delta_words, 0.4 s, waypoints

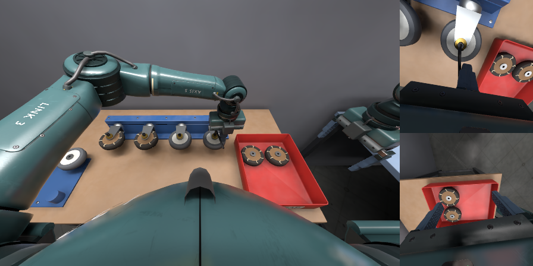R 419 342 223, 0 100 0, 17 0 -99, 109. L 88 407 318, 1 100 1, 100 -1 6, 0. Base. Head 0 50. Camera 549, 0 77 64, 100 0 0

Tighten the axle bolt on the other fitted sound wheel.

R right 0 tipaway 0 L left 68 down 1 away 34 tipaway 0 open 1 B500499500 E501500
